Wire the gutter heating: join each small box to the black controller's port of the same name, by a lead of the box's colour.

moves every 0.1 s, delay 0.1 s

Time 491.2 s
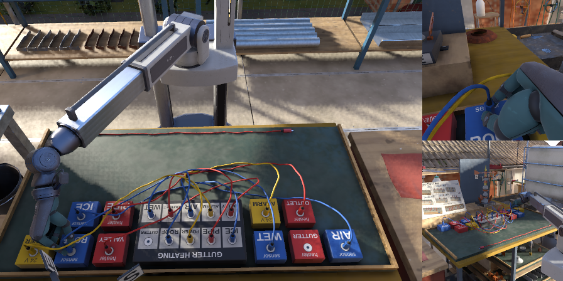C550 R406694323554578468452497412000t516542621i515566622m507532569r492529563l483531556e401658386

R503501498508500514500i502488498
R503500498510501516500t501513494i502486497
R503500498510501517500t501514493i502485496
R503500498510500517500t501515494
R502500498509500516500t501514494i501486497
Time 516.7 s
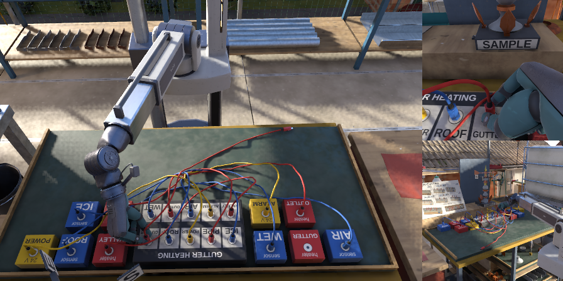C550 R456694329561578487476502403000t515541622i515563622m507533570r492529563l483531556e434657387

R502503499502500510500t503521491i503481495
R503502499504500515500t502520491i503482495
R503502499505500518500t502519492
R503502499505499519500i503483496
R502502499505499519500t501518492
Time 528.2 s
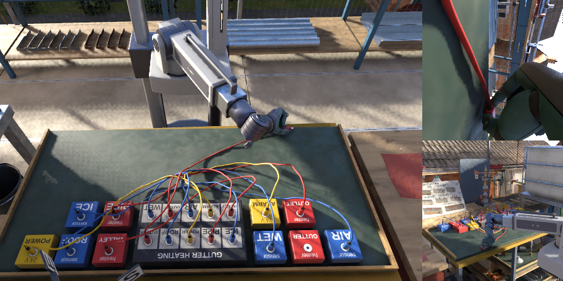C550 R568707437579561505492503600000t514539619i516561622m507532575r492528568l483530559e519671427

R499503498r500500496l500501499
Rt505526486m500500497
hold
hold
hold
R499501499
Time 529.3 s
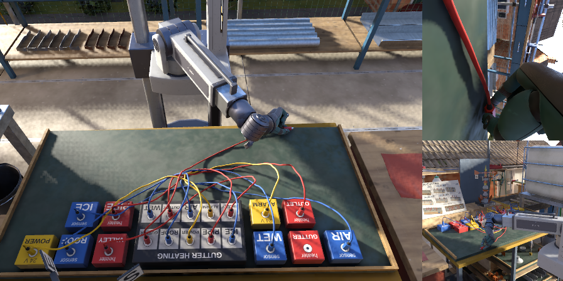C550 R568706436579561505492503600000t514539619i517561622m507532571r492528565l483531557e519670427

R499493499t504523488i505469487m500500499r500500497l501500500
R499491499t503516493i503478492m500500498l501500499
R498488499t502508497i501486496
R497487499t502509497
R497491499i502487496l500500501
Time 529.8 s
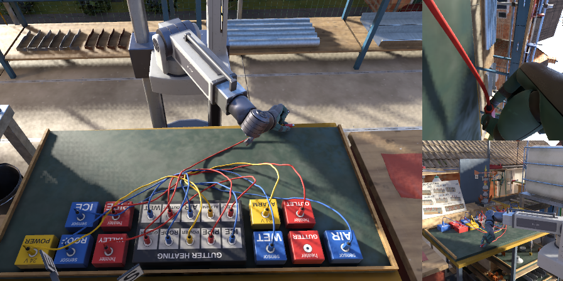C550 R567701436579561504492503600000t515537620i516560622m507532569r492528563l483531555e519665427

Rt502515495i503484495
hold
hold
R496487495500502500500
R494473489500505501500
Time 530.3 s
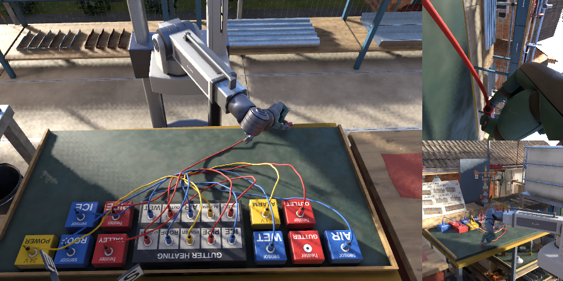C550 R567698436579561504493503600000t516536621i517560622m507532569r492528563l483531556e518663427

R497465480500510503500
R502462471501516505500t501519492i502481493m500501501
R505460463501521507500t502523490i503477492
R506460457502525508500t503526488i505474490
R504463455502527508500t504529485i506470487
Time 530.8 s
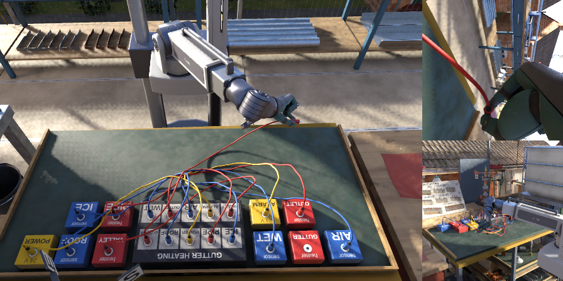C550 R568677418569570481525503597000t515537621i516559622m507533570r492528563l483531556e517643421

R501468455503528508500t504532482i506468485
R497473456504528507500t505533481i507466484
R494477457505527507500
R492481459506527507500t505533481
R490485461506528507500
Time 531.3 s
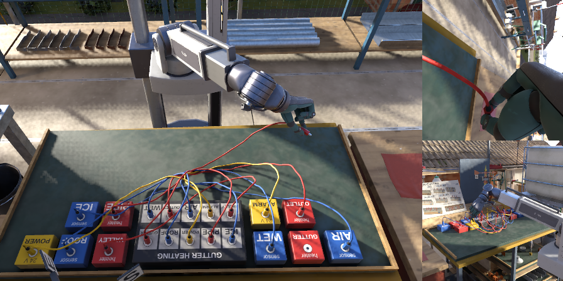C550 R566664394540582459568503573000t515537621i516559622m507533570r492528563l483531556e517627413

R488488463507528506500
R487491465508527506500
R486493467509527505500
R485494469509527504500
R485496472510527503500
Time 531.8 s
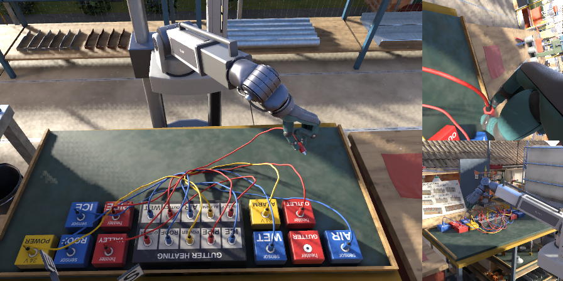C550 R558659376509591460595503531000t515537621i516559622m507533570r492528563l483531556e517619405

R485498473510527502500
R486499475511526501500
R487499477511526500500
R489500478512526499500
R490500479512525498500
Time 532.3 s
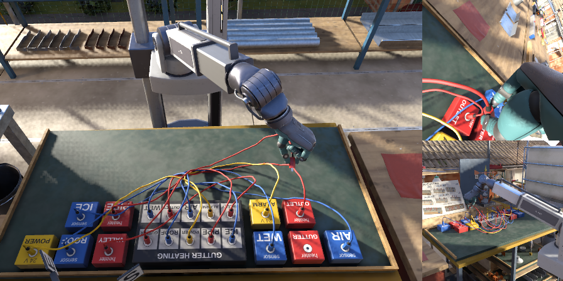C550 R551659364493598482598504481000t515537621i516559622m507533570r492528563l483531556e516615395

R491500479512525497500t503527486i505474489
R493500479512526496500t502519492i503482494m500499499l501500500
R495499478511525494500t501516494i502485496
R497500477511524492500l501500501
R498501475511524491500
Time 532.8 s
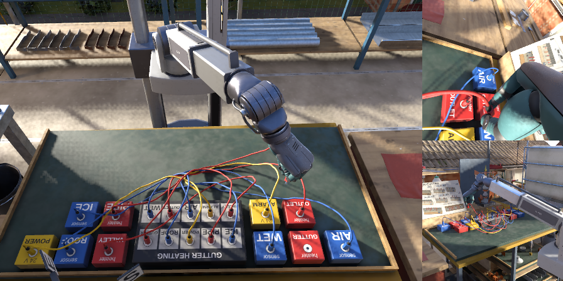C550 R548659353499600507579505439000t514536622i516559622m507532569r492528563l483531556e515615385

R499502473511524490500t503519492i503484495
R501504471510524488500t502518492i502487496m500501500
R503506469510523486500t503520491i503485495
R503510465509522484500t503522490i503480493
R504517463509520482500t504524488i504475491
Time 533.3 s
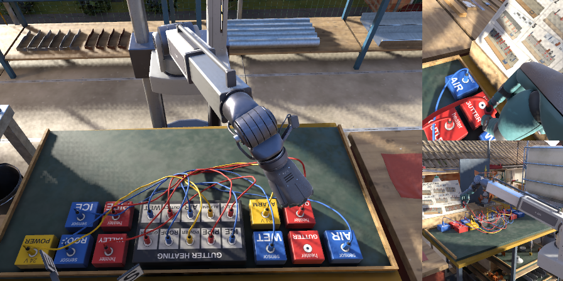C550 R551662337529593522547506412000t514537621i517560622m507533570r492528563l483531556e512621371

R506529462508517481500t504527486i504472489
R506539462507514481500t505530483i506469486
R504542474504509486500t506534480i506467484
R501541488502504492500
R499533497
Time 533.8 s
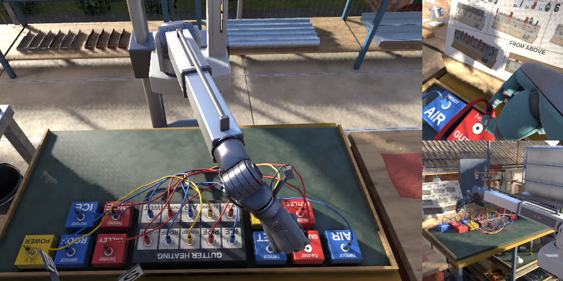C550 R555681321558578523529507404000t514538621i516560622m507533570r492528563l483531556e508644359

R499522499
R499511500
Rt506527486i505473489
Rt505519491i503482494m500499499l501500500
Rt504516493i502485495
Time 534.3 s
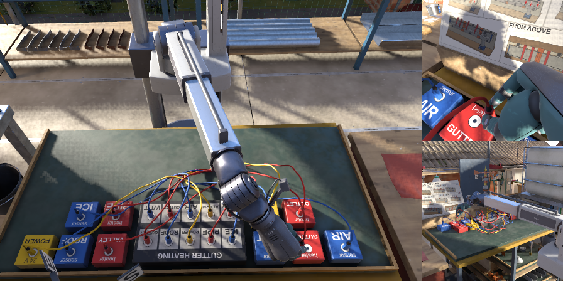C550 R555687321558578523528507404000t514538621i516560622m507533570r492528563l483531556e508650359

R499499500500501500500l500500501
Ri502484495
hold
hold
R508502502500500499500
R517505504
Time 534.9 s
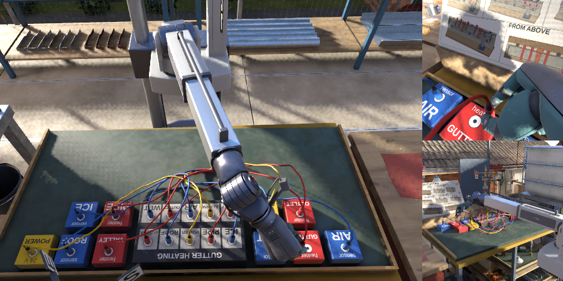C550 R555687321558578522528507404000t515538621i516561622m507532569r492528563l483531556e509650360

R517507505501500499500
R513508504501500498500
R506507502
R501506500
R499505499
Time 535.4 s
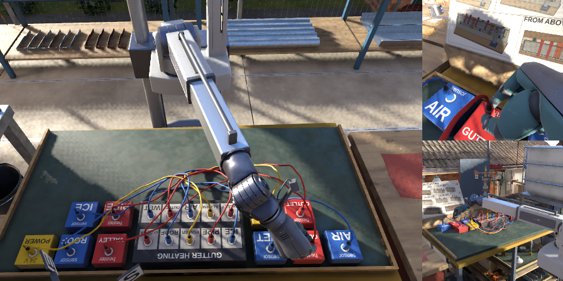C550 R563691323560577523528507404000t515538621i516561622m507532569r492528563l483531556e514654361

R499504500
R499503500
R499502500t502515493m500501501
hold
hold
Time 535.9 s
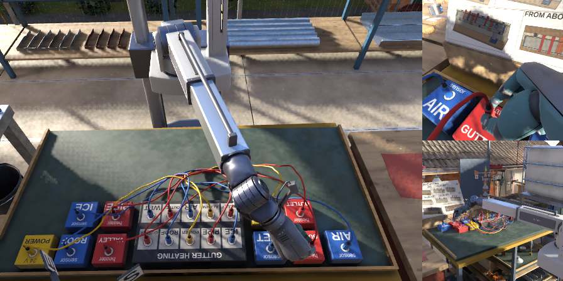C550 R563693323560576523528507404000t515538621i516561622m507532569r492528563l483531556e514656361

R499501499t502519492i504480494
Rt502522490i504477492
Rt503525487i504473489
Rt503529484i502471487
Rt504532482i504468485
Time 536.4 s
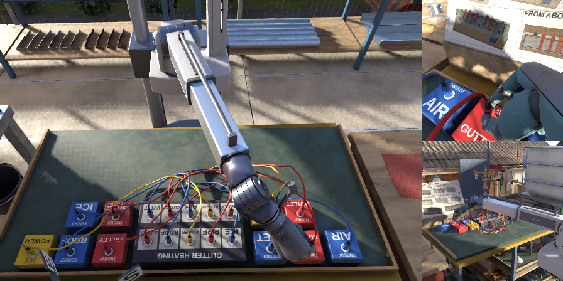C550 R563693323560576523528507404000t515538621i517560622m507533570r492528563l483531556e514656361

Rt505533481i506466484
R499501500t505529484i505471487
R498503500500500498500t504524488i504476491
R498504500t504521490i504479493
R498504500499499501500t503519491i503481494
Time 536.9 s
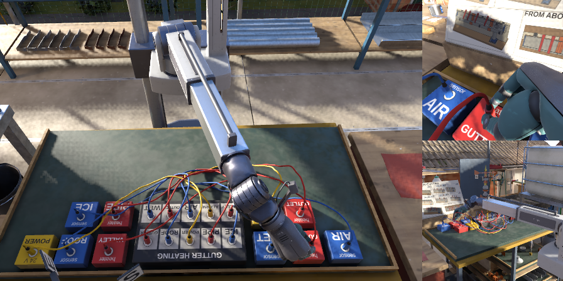C550 R563693323562575523528506404000t515538621i516561622m507533570r492528563l483531556e513657361

R500503500498499506500t502517492i501482494
R502501500496499512500t500517493i498484495
R502501500495499517500t501515493
R502501501494499520500t501514494i502484495
R502501501494499520500i502485496
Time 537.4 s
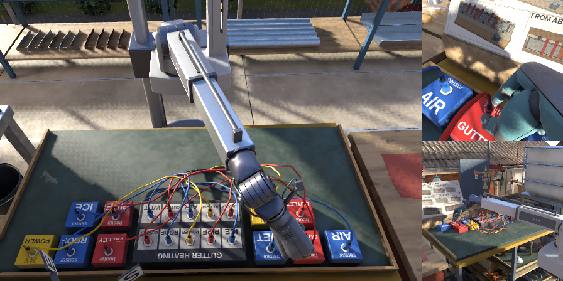C550 R563694323545587518528505404000t516538621i517561622m507533570r492528563l483531556e521651363

R502501501494499520500
R502501500495499517500i502485496
hold
R498501499500500503500
hold
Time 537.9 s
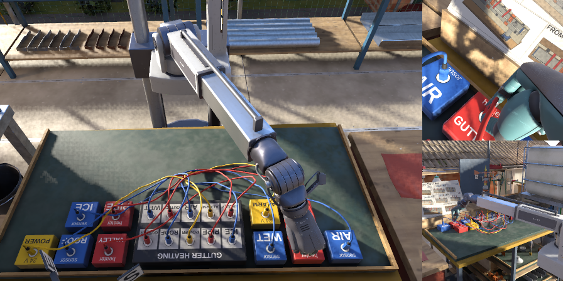C550 R563694323521597511529504404000t516538621i516561622m507533570r492528563l483531556e530646366

hold
hold
R498502499501500499500t501518492i503483495m500500501r499501500l501500502
R498503499502500498500t503529484i506471488m500500502
R498505499t504535478i507464482m500500501
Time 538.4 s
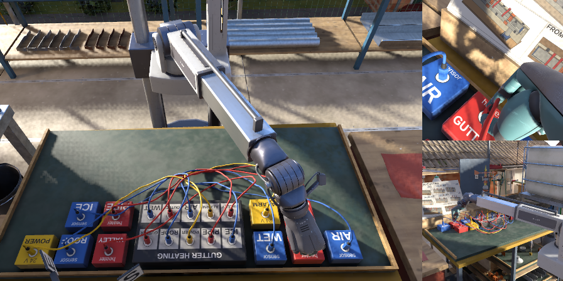C550 R563694323522597512529506404000t516538621i516560622m507533571r492529564l483531557e530647365

R498507500498500499500
R498509500496500499500t505535479i508462481m500500499
R498511500496500499500t504535479i507462481r500500498l501500500
R498513500497501500500
R497514500497504500500t505533480i508461480m500500499
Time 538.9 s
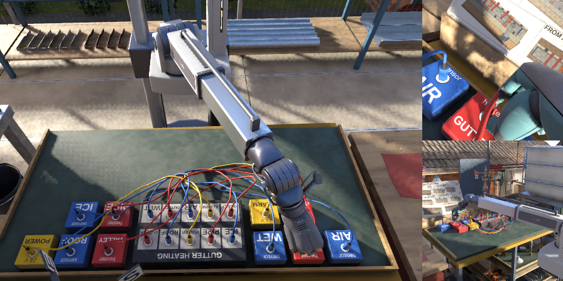C550 R563695324525597506528499404000t516540620i516561622m507533571r492529564l483531557e529650368

R498513500498509500500
R499512500499515500500
R500512500500517500500
R499512500501518501500
R499512500501518501500
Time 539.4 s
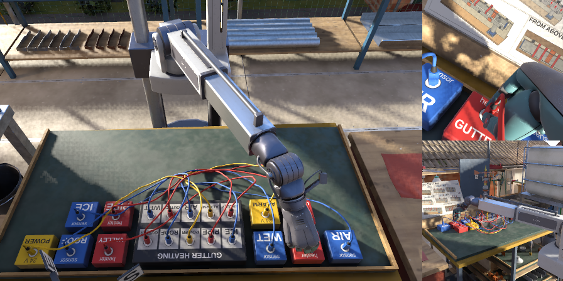C550 R563696324526596497503496400000t514540620i517561622m507533570r492529564l483531556e534651374

R499513500501517501500
R498513499501511501500
hold
hold
R498507499
